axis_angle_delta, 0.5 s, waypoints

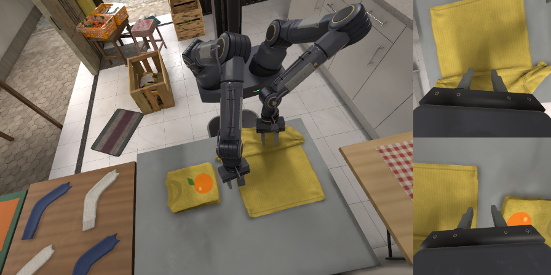R 621 -180 116, 24 0 -97, 15 -99 3, 42. L 480 16 125, 35 0 -94, -26 -96 -9, 42. Base. Camera 866 -241 911, -53 -1 -85, 20 97 -14

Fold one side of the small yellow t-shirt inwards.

right position: 7.1 2.5 -2.4; rotation: 0.23 -0.62 -0.75 11.5
left position: -4.1 -18.5 -3.0; rotation: -0.34 -0.48 0.81 15.2
